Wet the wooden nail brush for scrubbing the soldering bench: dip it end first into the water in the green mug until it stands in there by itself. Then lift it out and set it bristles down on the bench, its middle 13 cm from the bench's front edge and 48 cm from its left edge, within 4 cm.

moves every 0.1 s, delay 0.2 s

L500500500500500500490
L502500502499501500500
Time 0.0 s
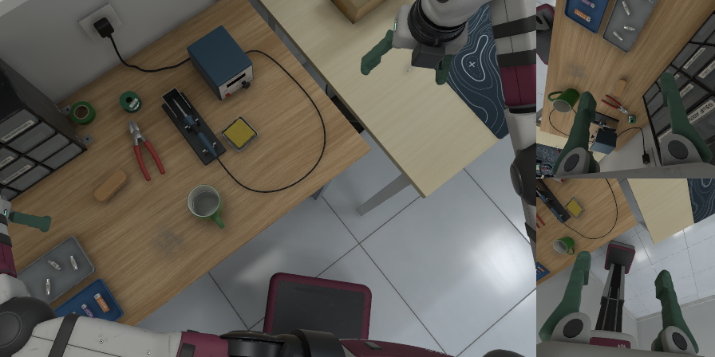C577 R554654328500600500599500485100e582618279 L381707278500600500401500515100e424642234

L504499505498503501481
L506499511497505502500
R501500500 L510498518495508502472
L514498525493510503500
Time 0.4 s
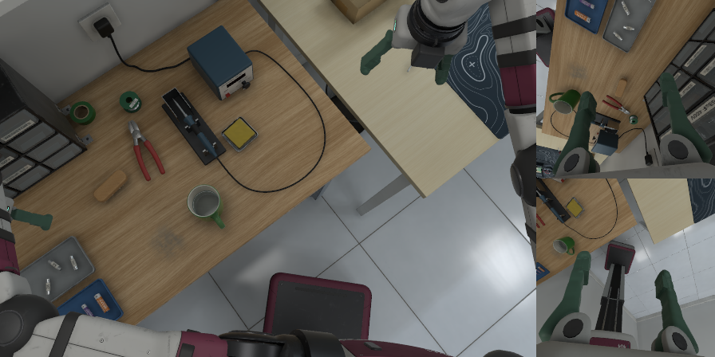C577 R554654328500600500599500485100e582618278 L382707279499600498401500517099e424643235

L516498529491512504477
L519497531490513504500
L521496532490513505489
L521495531490513505500
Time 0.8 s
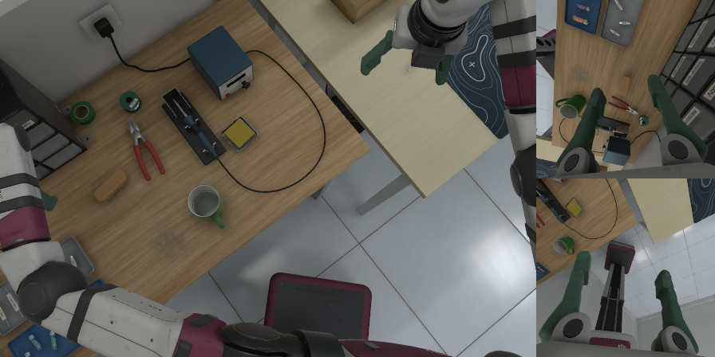C577 R554654328500600500599500485100e582618279 L388706291493599487406498534063e428654245

L522495529490513505500
L524494528490513506500
L525494527490513506500
L523493524491511506500
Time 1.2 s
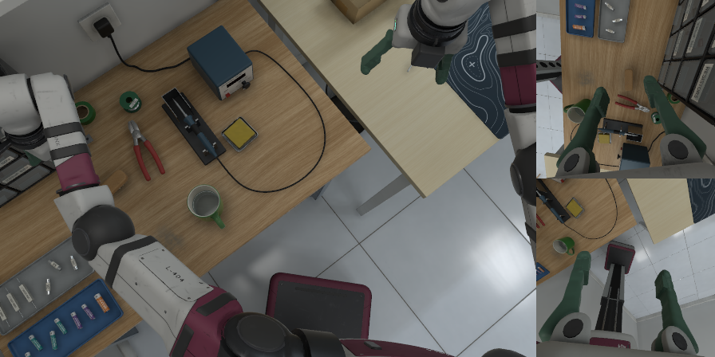C577 R554654328500600500599500485100e582618279 L397703305483595475415498552056e440661266

L521493520492510505500
L517494515494508504500
L511496509496505503500
L505498504498503502500
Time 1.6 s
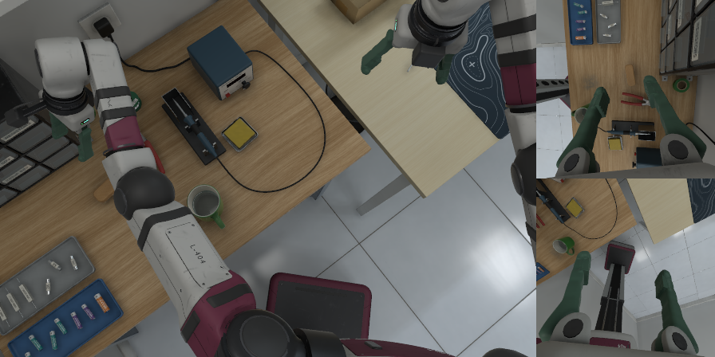C577 R554654329500600500599500485100e582618279 L407700315471590467425500566056e454661281

hold
L500500499
hold
hold
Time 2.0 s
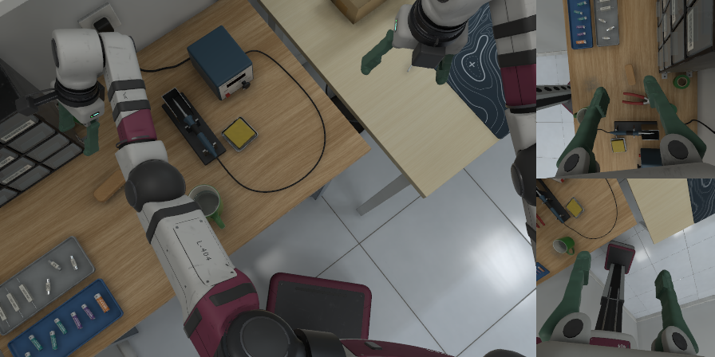C577 R554654328500600500599500485100e582618278 L409699317467588466427500569056e458661284

R501501500 L500501500
R501505500e501507501 L500505500e501502502
R500510500e500511500 L500509500e501508502
R500514500e500514499 L500514500e501514501
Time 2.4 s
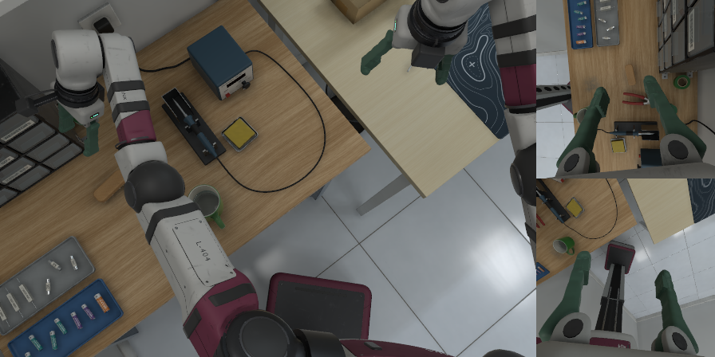C577 R554654328500600500599500485100e582618279 L409700316467588466427500569056e458661283

R500518500e501520501 L500518500e501518501
R500522500e502527502 L500523500e501519501
R500522499e501525502 L501522500e501519501
R501520499e500520500 L501519500500500500500e500519501
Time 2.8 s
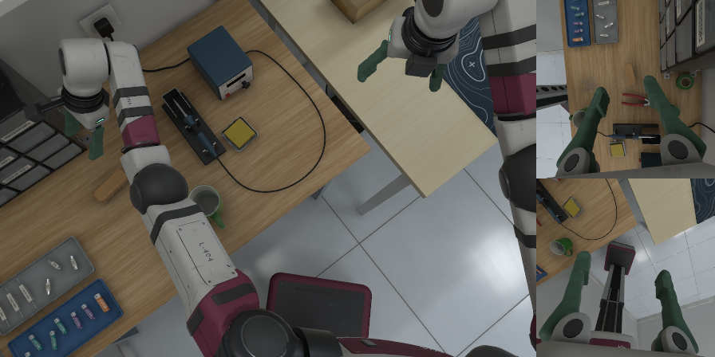C577 R554662328500600500599500485100e583625279 L409707317467588466427500569056e458667284

R501519499e500520500 L500519500e500520500
R500521499e500522500 L500521499e500521500
R500521500e500522500 L500522499e500521500
R500520500e500520500 L500520500e500519500
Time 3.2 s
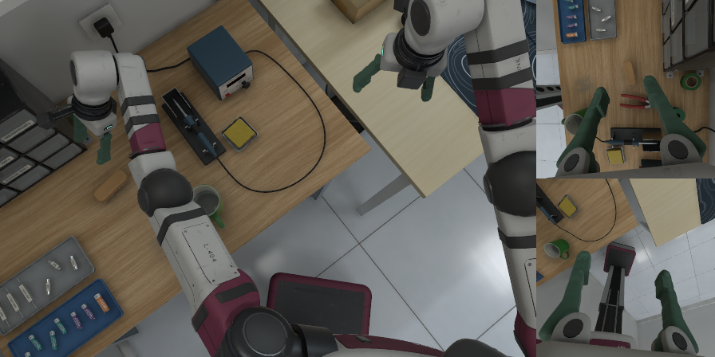C577 R554671328500600500599500485100e583635279 L409717317468588466427500569056e459676284

R500518500e500518500 L500518500e500519500
R501518499e500518500 L501517500e500518500
R501519499e500520500 L501519499e500520500
R500521499e500521500 L500521500e500520500
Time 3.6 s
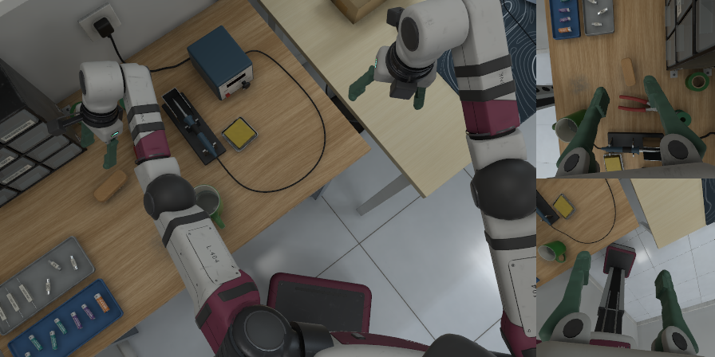C577 R554680328500600500599500485100e583644279 L409726317468588466427500569056e459685284

R500521500e500522500 L500522500e500521500
R500520500e500520500 L500520500e500520500
R501520500e500520500 L500519500e500519500
R501520499e500520500 L500520500e500520500
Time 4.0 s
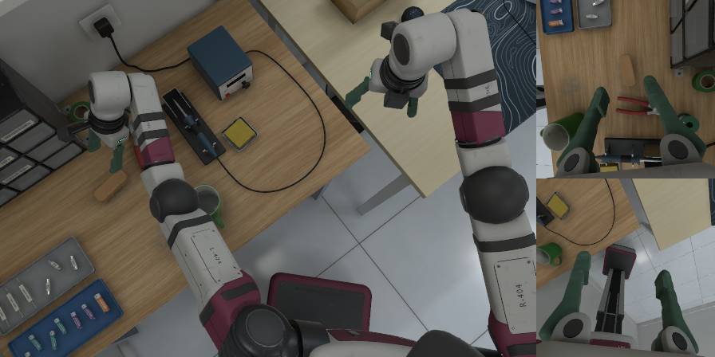C577 R554688328500600500599500485100e583653279 L409734317468588466427500569056e459694284

R500521499e500522500 L500521499e500521500
R500520500e500521500 L500520499e500521500
R500521500e500521500 L500520500e500520500
R500520500e500520500 L500520500e500520500
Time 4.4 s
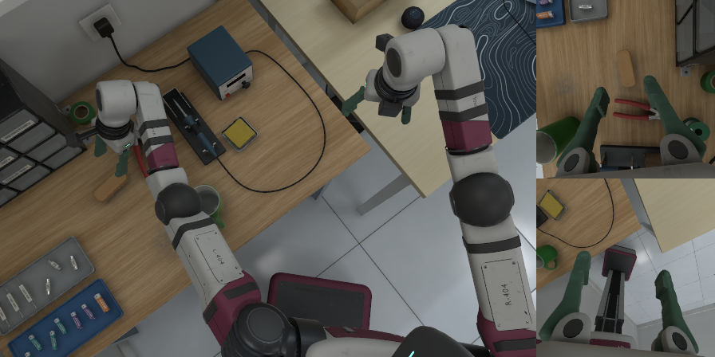C577 R554699328500600500599500485100e583662279 L409744317468588466427500569056e459703284

R500520499e500520500 L501520500e500520500
R500520499e500520500 L501520500e500520500
R500519500e500520500 L500519500e500520500
R501515500e500514499 L500515500e499518500
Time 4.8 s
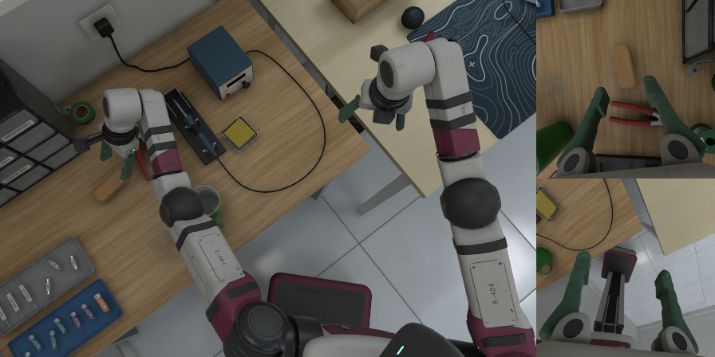C577 R554708328500600500599500485100e583672279 L409753317468588466427500569056e459712284

R501511500e498507497 L500511499e499515500
R500506499e498503498 L500506499e500508500
Re499501499
hold
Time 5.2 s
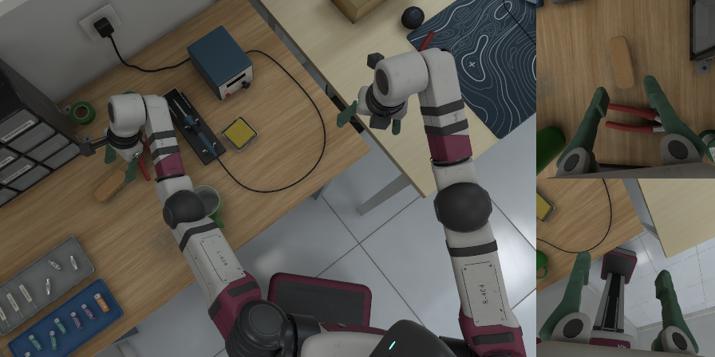C577 R554714328500600500599500485100e583678279 L409759317468588466427500569056e458720284

hold
hold
hold
L499503499
L498507498
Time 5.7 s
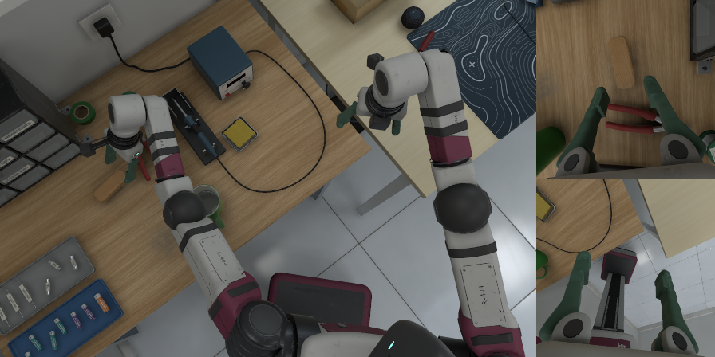C577 R554714328500600500599500485100e582678279 L409759317468588466427500569056e458721284

L497512497
L497514497500501500500
L498515499
L499514499
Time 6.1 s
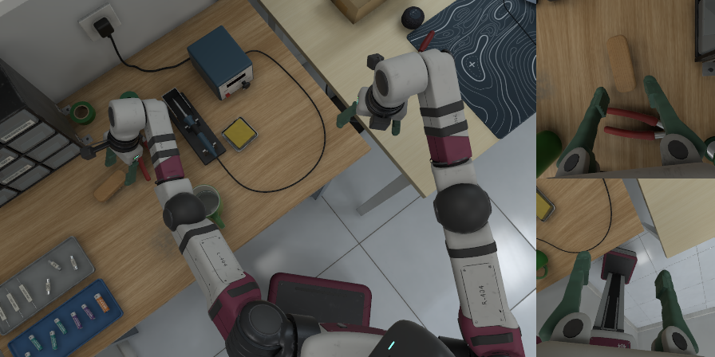C577 R554714328500600500599500485100e582678279 L408763315468588466427500569056e458722283

L500510500500500500500
L500506500
hold
hold
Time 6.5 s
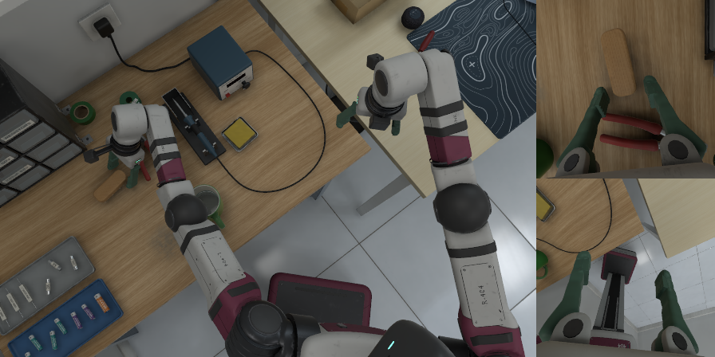C577 R554714328500600500599500485100e582678279 L408769315468588466428500569056e459724283

L500500500
hold
L501500500500500500471
hold
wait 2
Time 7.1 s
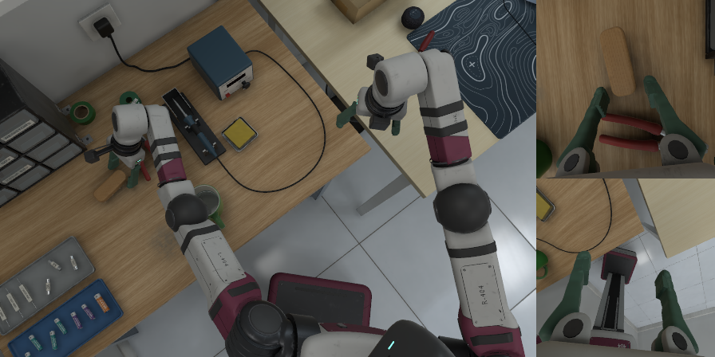C577 R554714328500600500599500485100e582678279 L408769315467588466428500569056e459724283

hold
hold
hold
hold
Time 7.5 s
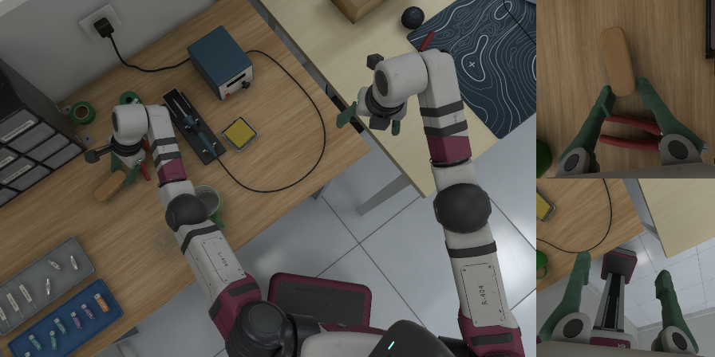C577 R554714328500600500599500485100e582678279 L408769315467588466428500569035e459724283

L500499500500500500492
hold
hold
hold
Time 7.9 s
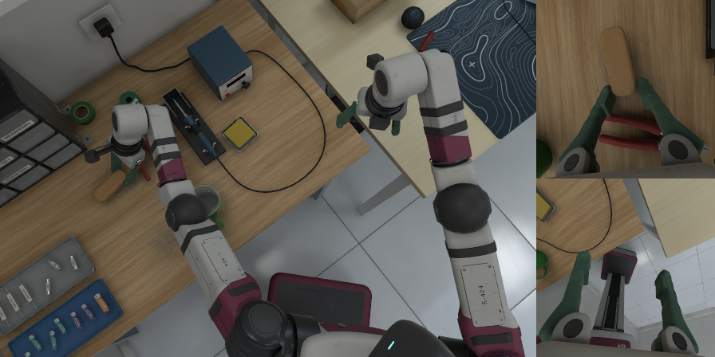C577 R554714328500600500599500485100e582678279 L408769315468588466428500569035e459724283

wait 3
R500498500 L500499500
R500494500e500494500 L500494500e501493501
R501488500e502491502 L500487499e500486500
R501482500e501484501 L501482499e500481500
R501477499e499476499 L501477499e500478500
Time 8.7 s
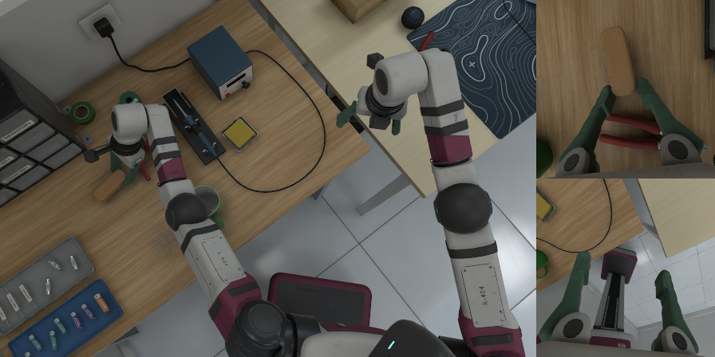C577 R554713328500600500599500485100e582676278 L408768315468588466428500569035e459723283

R500473499e497466496 L500473500e499477500
R500474500e497467495 L500474500e499478500
R500476500e498472497 L500476499e499478500
R500478500e500478500 L500478499e500478500
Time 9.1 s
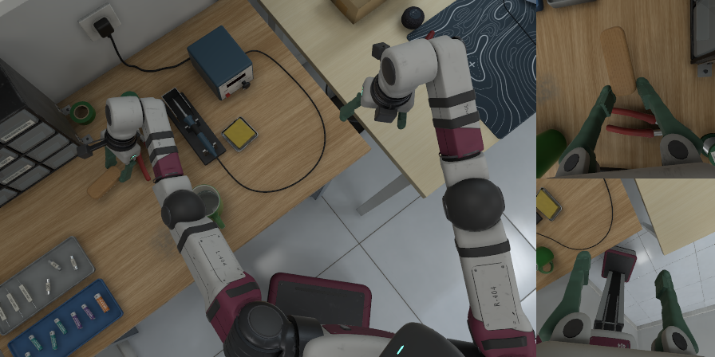C577 R554703328500600500599500485100e582665278 L408758315467588466428500569035e459714283

R500477500e500478500 L501477500e500478500
R500478500e500479500 L501478500e500478500
R500478500e500478500 L500478499e500478500
R500478500e500478500 L500478499e500478500
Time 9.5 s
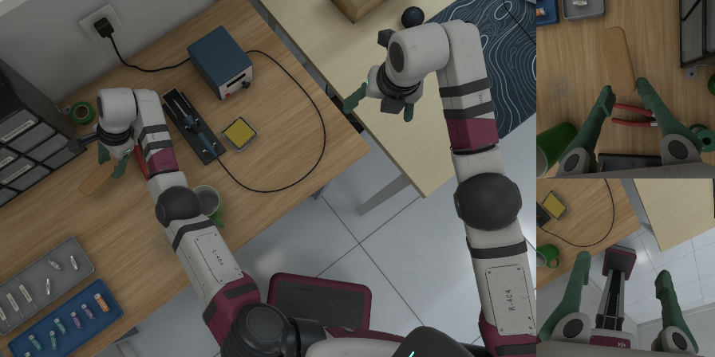C577 R554692328500600500599500485100e582654277 L408747315468588466428500569035e459704283

R500477500e500477499 L500477500e500477500
R500478500e500479500 L500477500e500477501
R500478500e500480500 L500478500e500478500
R500481500e502486503 L501481500e501479500
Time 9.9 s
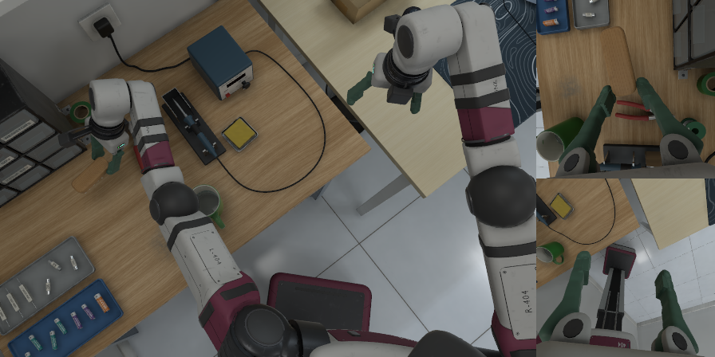C577 R554682328500600500599500485100e581644277 L408738315468588466428500569035e459694283

R501486500e504495505 L501486500e502481501
R501493500e502498503 L500492500e501488501
hold
L500499500
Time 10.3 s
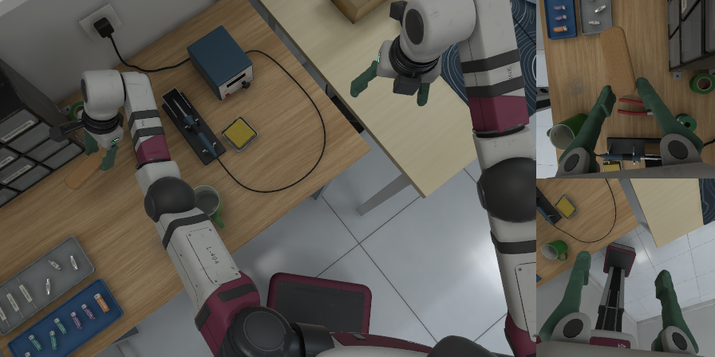C577 R554674328500600500599500485100e582638279 L408729315468588466428500569035e459684283

hold
hold
hold
L501498500501501498500
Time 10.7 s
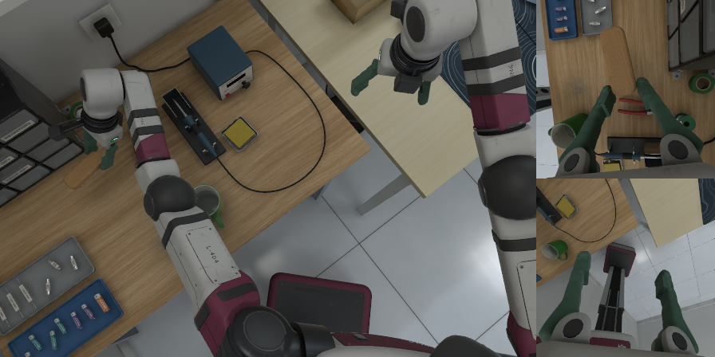C577 R554674328500600500599500485100e582638279 L408729315468588466428500569035e459684283

L502499501502502496500
L503499502503504493500
L505499503504506490500
L506499503505507487500
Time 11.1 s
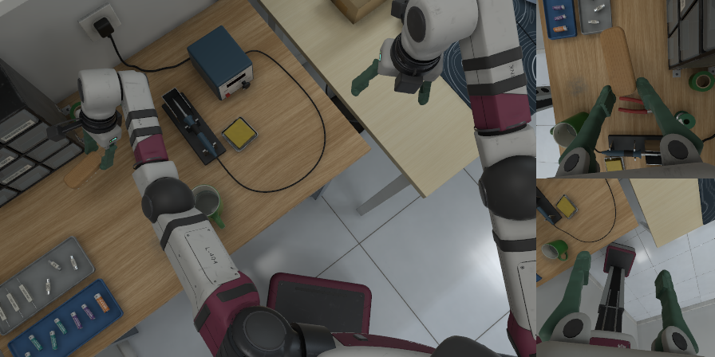C577 R554674328500600500599500485100e582638279 L408729316470590468429501570035e458684282

L508498503506508486500
L510497504506509485500
L512496504506510485500
L514496503506509485500
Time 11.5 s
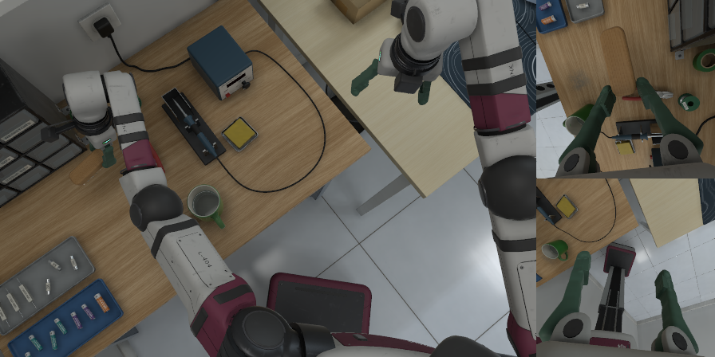C577 R554674328500600500599500485100e582638279 L411728317483596477438508578035e452684278

L516496502506509485500
L517496501506510485500
L519495500506510485500
L521494498505510485500
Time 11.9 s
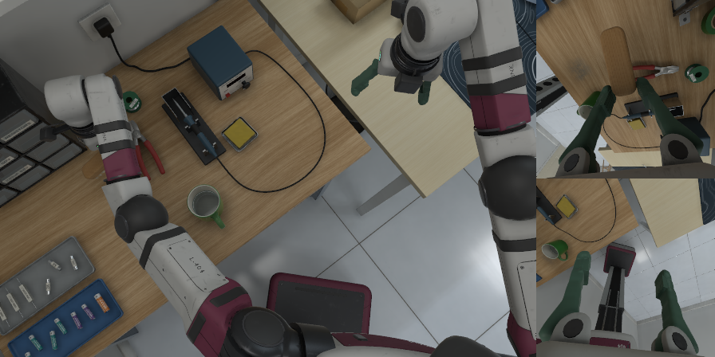C577 R554674328500600500599500485100e582638279 L416727319500599486450512586035e447683273

L523494496505511485500
L524495495505511485500
L525495493505510485500
L527495491504510485500
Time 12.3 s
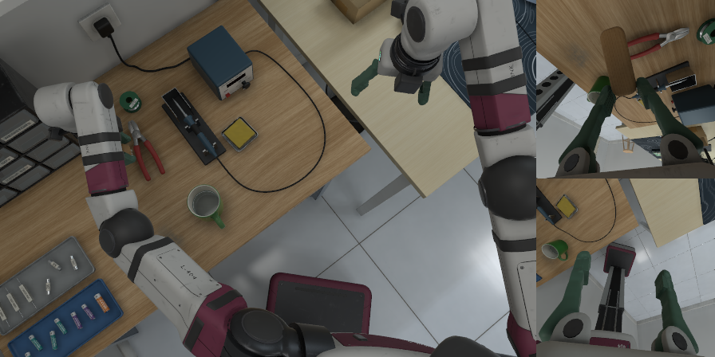C577 R554674328500600500599500485100e582638279 L426725318523597493470514594035e441682267

L529495489504510485500
L530496486504511485500
L530497484503511484500
L531498482503510484500
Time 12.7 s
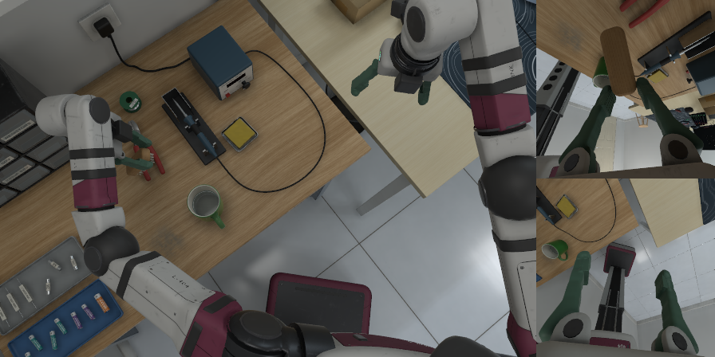C577 R554674328500600500599500485100e582638279 L438723315542590494489512599035e436681259

L531499480503510485500
L531500477502511485500
L531501476501510484500
L528501477501509485500
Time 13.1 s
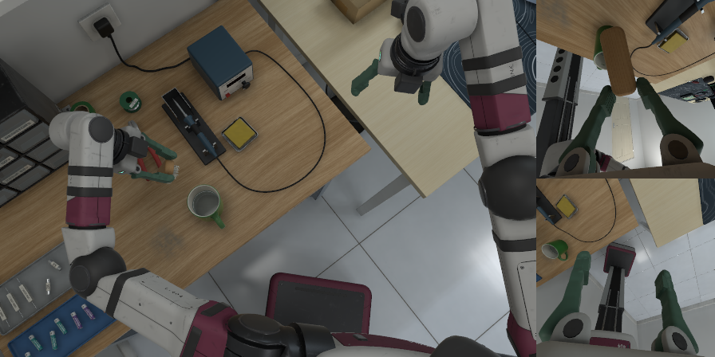C577 R554674328500600500599500485100e582638279 L451722307560579490507507600035e431680251

L523501480501508488500
L517501485501505492500
L511501491501503495500
L505501495500502497500
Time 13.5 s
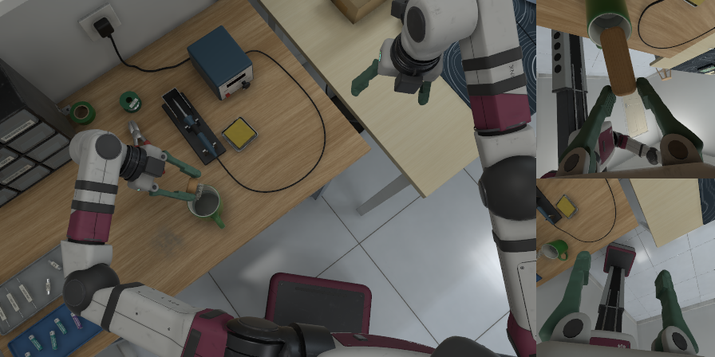C577 R554674328500600500599500485100e582638279 L462723298573566483521502598035e429681245

hold
hold
hold
L500505500501500501500
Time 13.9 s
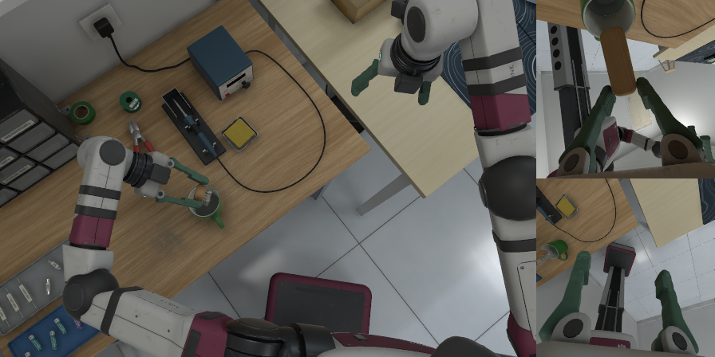C577 R554674328500600500599500485100e582638279 L466723294576561480526500597035e429682244

L500512500501500503500
L500522500501499504500
L500531500501499506500
L499534500502500506500
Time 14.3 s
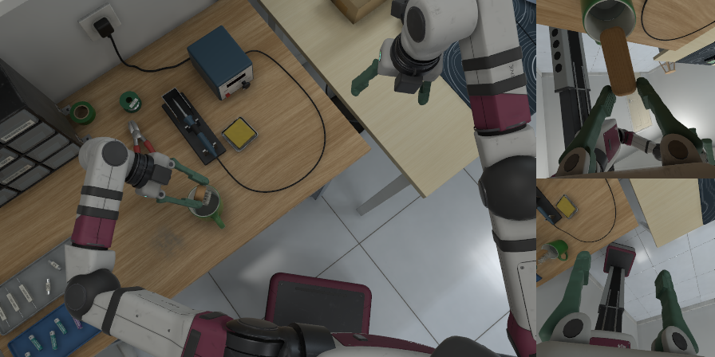C577 R554674328500600500599500485100e582638279 L466726294575563480526500597035e430684244

L498532501502500506500
L498528501
L499523500501500503500
L500516500
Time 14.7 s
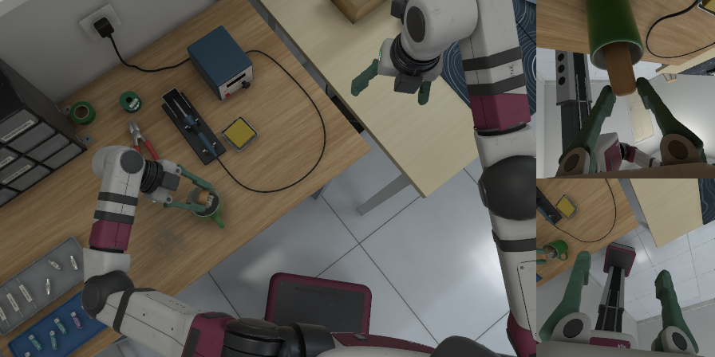C577 R554674328500600500599500485100e582638279 L466740295570569482525500597035e433693243

L500512500
L500508500
L500504500
L500501500
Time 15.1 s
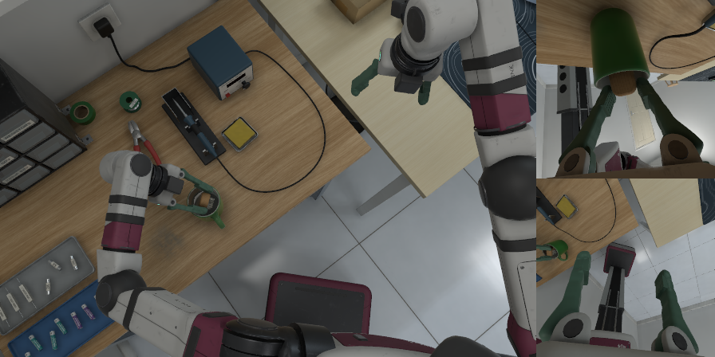C577 R554674328500600500599500485100e582638279 L465748295568571482525500597035e436699243

hold
L500500499
hold
hold
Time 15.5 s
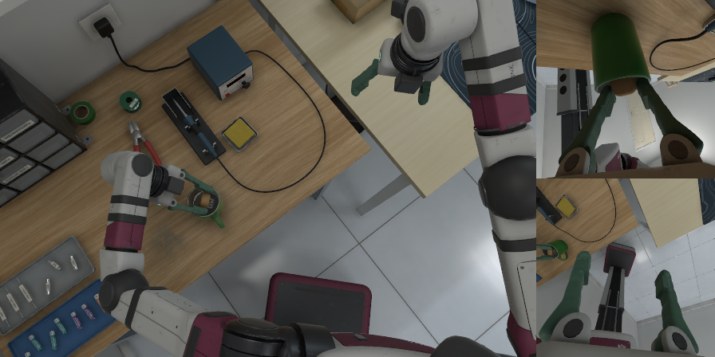C577 R554674328500600500599500485100e582638279 L465749295568571482525500597035e437699244

hold
L500500500500500500510
L500500500500500500503
hold
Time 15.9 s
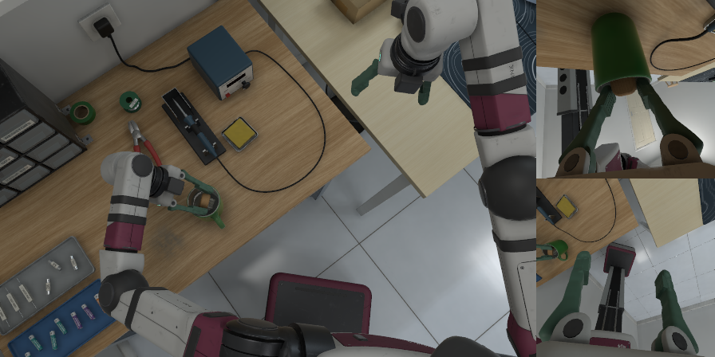C577 R554674328500600500599500485100e582638279 L465749295568571482525500597035e437699243

hold
L501499500
L501497500
L500494500
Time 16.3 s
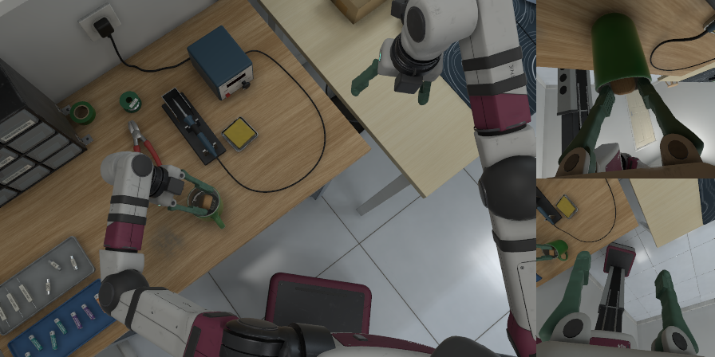C577 R554674328500600500599500485100e582638279 L465750295568571482525500597038e437699243

L500491500
L500488500
L500486500499500499500
L500486500499500498500
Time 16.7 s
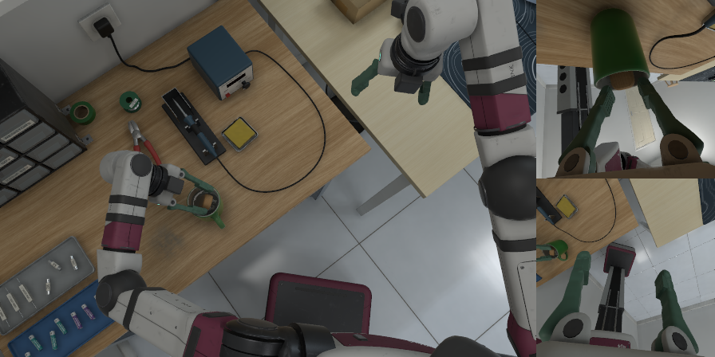C577 R554674328500600500599500485100e582638279 L465747295568571482525500597038e436698243

L501489500
L500493500
hold
hold
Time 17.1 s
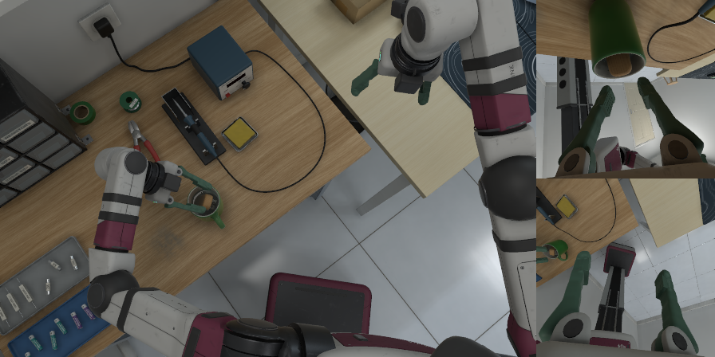C577 R554674328500600500599500485100e582638279 L465741295569570482525500597038e434694243

hold
hold
hold
hold
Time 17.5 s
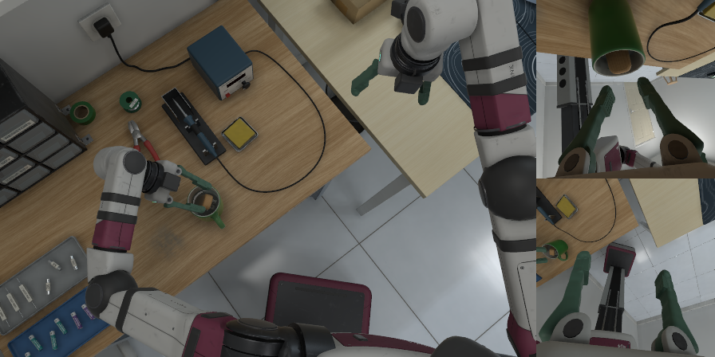C577 R554674328500600500599500485100e582638279 L465741295569570482525500597038e434693243

hold
hold
hold
hold
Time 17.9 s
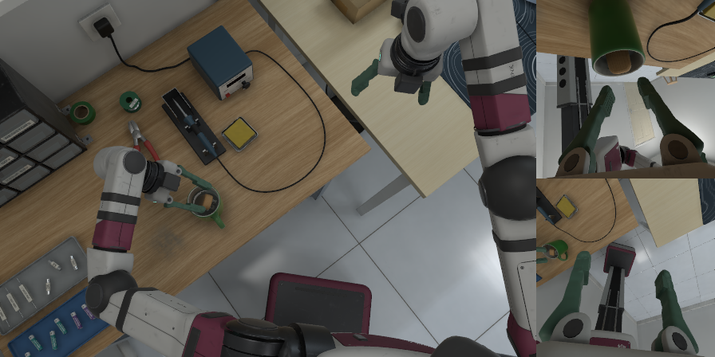C577 R554674328500600500599500485100e582638279 L465741295570570482525500597038e434693243

hold
L500503500
L500507499
L501510499
L500512500
L500511500
